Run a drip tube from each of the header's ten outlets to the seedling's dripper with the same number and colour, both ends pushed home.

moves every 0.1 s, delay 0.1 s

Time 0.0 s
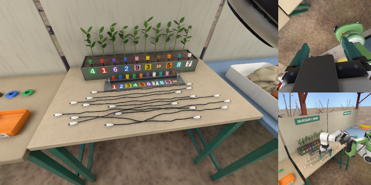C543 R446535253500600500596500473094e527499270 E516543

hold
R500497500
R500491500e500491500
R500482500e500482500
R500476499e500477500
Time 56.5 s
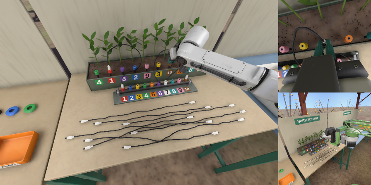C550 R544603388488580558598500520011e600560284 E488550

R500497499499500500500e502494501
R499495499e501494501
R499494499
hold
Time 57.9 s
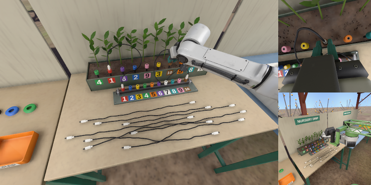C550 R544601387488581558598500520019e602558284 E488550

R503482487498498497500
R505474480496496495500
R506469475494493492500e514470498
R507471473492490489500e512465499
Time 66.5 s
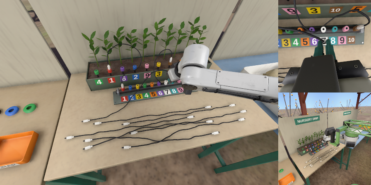C550 R540613358491586551596494526011e612558276 E488550

R494510521506507508500
R495506519504504506500e492512501
R497503514503503503500e494504503
R499500508502502502500
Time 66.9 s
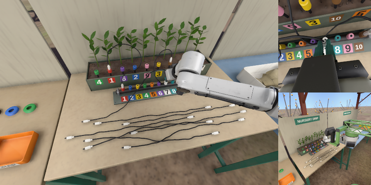C550 R538616365489582556598500520011e609564276 E488550

hold
hold
hold
hold
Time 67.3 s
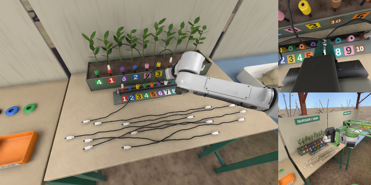C550 R538616366488582556598500520011e609564276 E488550

hold
hold
R500502500501500500500
R500505500502500500500
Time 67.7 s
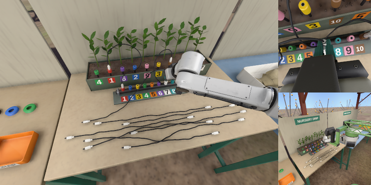C550 R538616366488582557598500520011e609564276 E488550

R500507499
R500507499
R500509499499500500500
R500511499498499500500
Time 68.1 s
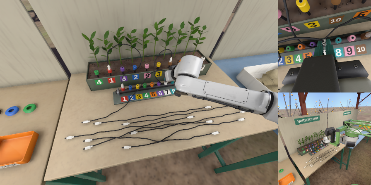C550 R538619366488581558598500520011e608567275 E488550

R500515499497500499500
R500520499496500499500
R500524499495500499500
R500527499
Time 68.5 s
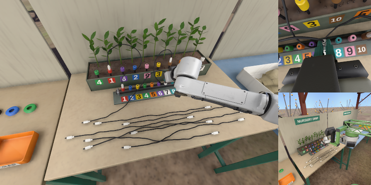C550 R538620366488581558598500520011e608568275 E488550

R500526498494500499500
hold
hold
R500520498494501499500
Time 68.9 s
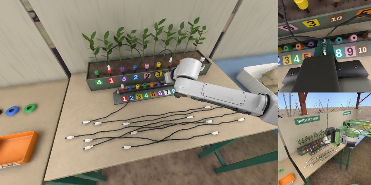C550 R538621366488581558598500521011e608569275 E488550

R500509499497501500500e498497503
R500497499499501500500
R500495499
R500494499500500500500
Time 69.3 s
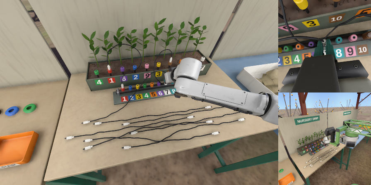C550 R538621366488581557598500520011e608568275 E488550

hold
hold
hold
hold
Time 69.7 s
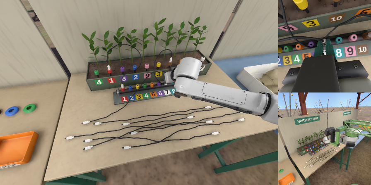C550 R538621366488581557598500520011e608568275 E488550

hold
hold
hold
R500494499501500500510
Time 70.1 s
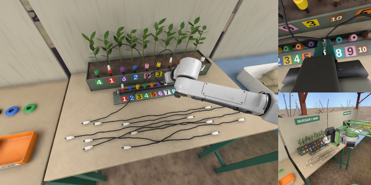C550 R538621366488581557598500520011e608568275 E488550

R500494499501500500508
hold
hold
hold
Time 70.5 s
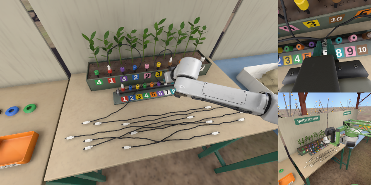C550 R538620366488581558598500520019e608567275 E488550

hold
hold
R500496497
R501491493499500501500
R503480485498502502500
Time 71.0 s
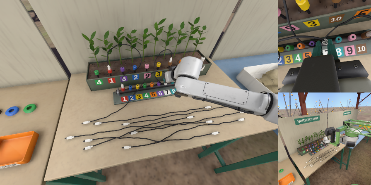C550 R538618364488581558598501520019e609567274 E488550

R505471478496504503500e514485495
R504463471493506504500e516479495
R504458468490508506500e515476496
R499462466488509507500e511480498
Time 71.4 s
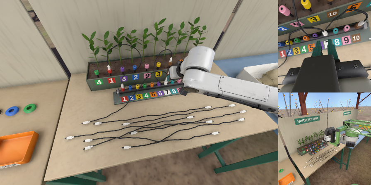C550 R540604353487585551599508511019e616559272 E488550

R492469466487510508500e505486501
R482480467486510509500e497492506
R475488469486511509500e491497510
R470493470486511509500e487502512
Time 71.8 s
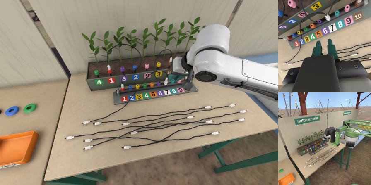C550 R534594340483591537598521494019e616555273 E488550

R468494470486512509500e485505512
R468495470486512509500e485506511
R467496471486511509500e485507510
R466498475486511510500e482508511
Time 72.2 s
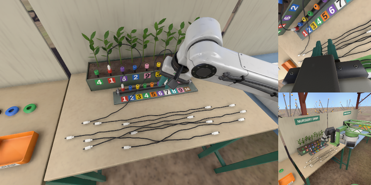C550 R520592327476595522592530473019e609558278 E488550

R464501480486511510500
R463505486486511509500
R461509490486511509500
R460510493486512509500
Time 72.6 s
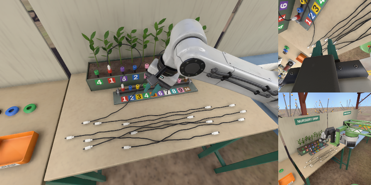C550 R505594321466594507581534452019e600564283 E488550

R459510493486512510500e475517507
R459509493486511510500e476516506
R460509493487511510500e476518504
R460509493487512509500e476519502
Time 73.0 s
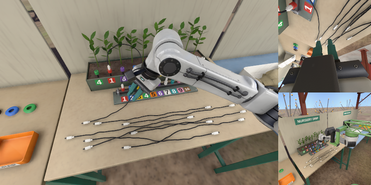C550 R487598318453588495567532433019e589571285 E488550

R460510493487512509500e476520500
R462513494486511509500
R465517495486511510500
R468521495487512510500
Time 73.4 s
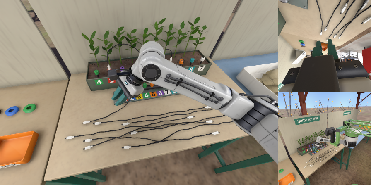C550 R470604315439578486548523415019e580580284 E488550

R470526495487512509500
R470528495487511509500
R471528496487511510500e484526483
R473527496487511509500e485523483
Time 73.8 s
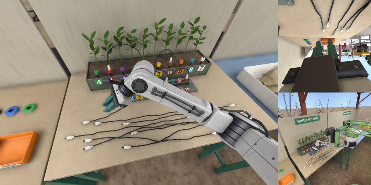C550 R459615313428568483533512406019e572592278 E488550

R476525497488511508500e485522484
R481519498491509507500e488518486
R487513498494506505500
R494506499497503502500
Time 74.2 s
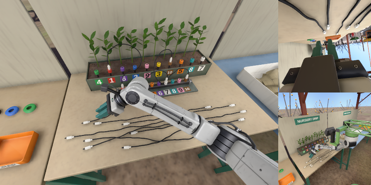C550 R450624312420557484520500402019e567599272 E488550

hold
hold
hold
R491503498500499500500
R481507495500498500500
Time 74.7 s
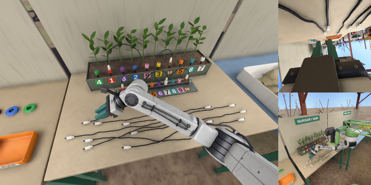C550 R450624312420557484520500402019e566600272 E488550

R472511492500497500500
R469513492
R472514493500498500500
R479514494e484498504
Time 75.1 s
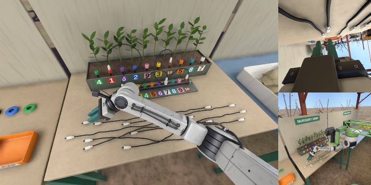C550 R437630309421557480524500403019e556599274 E488550

R488513497e491499502
R494511498
hold
hold
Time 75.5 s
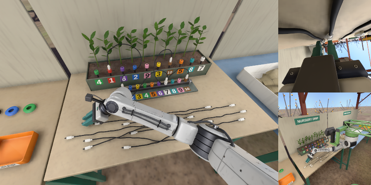C550 R433634308421557480524500403019e553599274 E488550

hold
R500500500500500500481
hold
hold
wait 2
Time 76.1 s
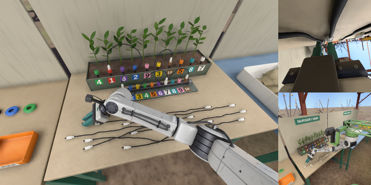C550 R433634308421557480524500403012e553599274 E488550

hold
R501497500
R502492500501499500500
R507484501502498499500
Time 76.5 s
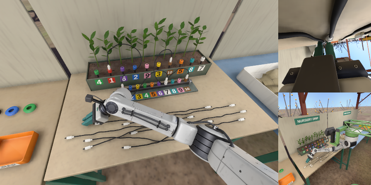C550 R434633308421557480524500403011e554599274 E488550

R517476503504497498500
R528470505507494496500
R538467506509492494500e528482513
R544466507510491493500e532478514
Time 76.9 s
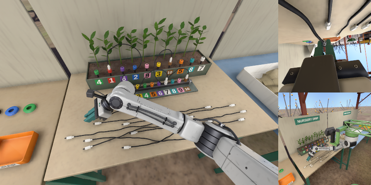C550 R442623309424562480530506405011e562594278 E488550

R548466507511490492500e533476513
R548467507511490492500e532475512
R548466508511490492500e531473511
R548466508511490493500e531472510
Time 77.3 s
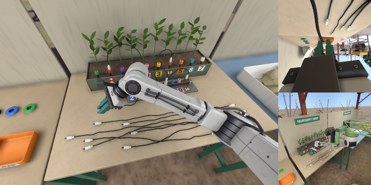C550 R462609312434573482543517411011e575585283 E488550

R548466508511490493500e530471508
R548469510511490492500e529471506
R549474513511490492500e529472503
R552481518511490492500e529475500
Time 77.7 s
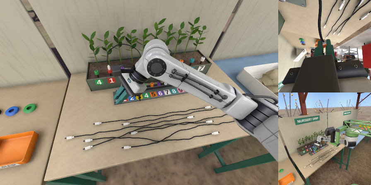C550 R482596316444582486557526422011e588573285 E488550

R553488522511490493500e528479496
R554493524511490493500e527481494
R554495526512491492500e526483492
R554495526512491492500e525484491
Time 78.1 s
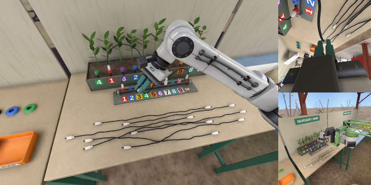C550 R504592326454589493570531436011e599565282 E488550

R554495526512491492500e523486490
R554495526511491493500e523486489
R554495526511491493500
R554495527511491492500
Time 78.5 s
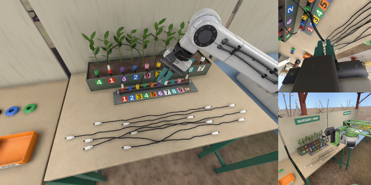C550 R527590337464593503581533451011e609559278 E488550

R554494527512490492500
R554494526512490492500e518488488
R554494526512491493500e518488487
R554494526512491493500e516491487
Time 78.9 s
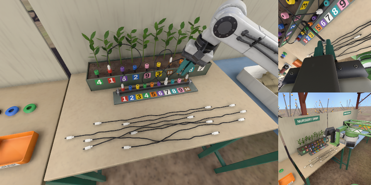C550 R552587349474595516591530471011e616555273 E488550

R553495527512491493500e514492488
R553494527511491492500
R553494527512491492500
R554494526512491492500
